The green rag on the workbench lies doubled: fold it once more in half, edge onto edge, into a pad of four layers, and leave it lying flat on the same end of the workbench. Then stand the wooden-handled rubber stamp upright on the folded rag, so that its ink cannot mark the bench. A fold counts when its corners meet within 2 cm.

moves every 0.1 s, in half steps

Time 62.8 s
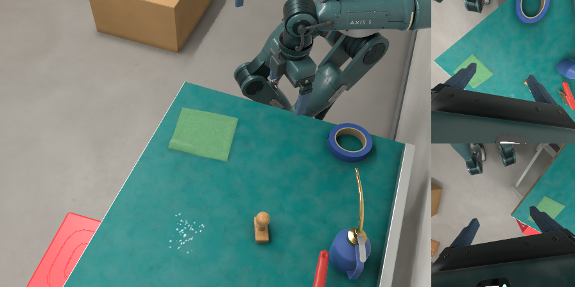C553 R509687516500600499541499409110e478650583 L541698435501600500541500409110e615640438

L500500500500500500460
L494502502500494500460
L483502505500486500460
L473504508500478500460
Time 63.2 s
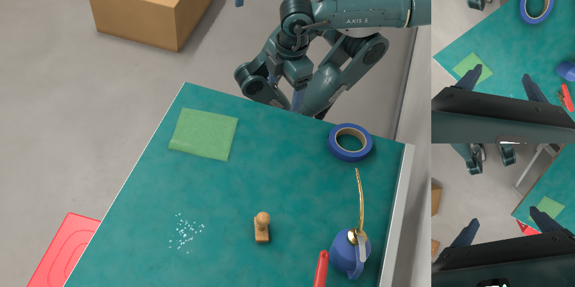C553 R509687516500600499541499409110e478650583 L538699435501600500547500412083e614638438

L466504511500472500460
L462506513500468500466
L459506512500466500500
L459506512501466502500
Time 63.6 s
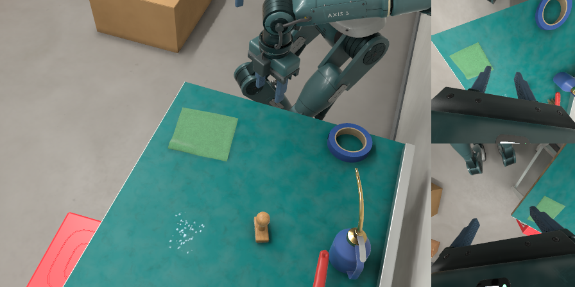C553 R509687517500600499541499409110e478650583 L530700438501600500567499426047e605631440

L460506514501466502500
L460506514501466502500
L459506512501466502500
L459506512498466501500
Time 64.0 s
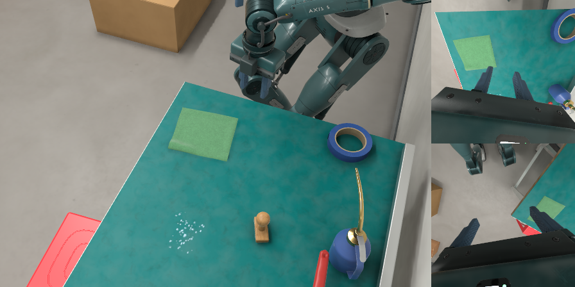C553 R509687517500600499541499409110e478650583 L522701441500600500584500445044e595626442

L460506514498466501500
L460506514501466502500
L461506511501468502500
L465506510500470500500e466506501
